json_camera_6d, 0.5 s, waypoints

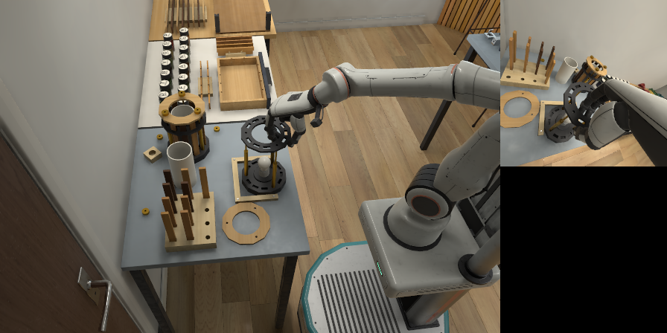R 107 -85 1219, 0 64 77, -88 -37 31, 27, tips 21 44 176, 33 92 178, 9 93 178, -14 61 80, -31 59 72. Base. Camera 1950, 0 -64 -77
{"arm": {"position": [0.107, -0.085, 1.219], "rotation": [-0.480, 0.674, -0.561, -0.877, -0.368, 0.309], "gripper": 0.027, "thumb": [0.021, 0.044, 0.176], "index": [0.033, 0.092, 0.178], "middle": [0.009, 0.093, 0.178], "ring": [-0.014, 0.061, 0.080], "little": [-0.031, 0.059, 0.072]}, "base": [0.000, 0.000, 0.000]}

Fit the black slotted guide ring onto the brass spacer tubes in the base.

{"arm": {"position": [0.106, -0.076, 1.231], "rotation": [-0.481, 0.676, -0.558, -0.877, -0.367, 0.310], "gripper": 0.013, "thumb": [0.026, 0.079, 0.163], "index": [0.031, 0.074, 0.172], "middle": [0.008, 0.075, 0.171], "ring": [-0.014, 0.061, 0.079], "little": [-0.030, 0.059, 0.072]}, "base": [0.000, 0.000, 0.000]}
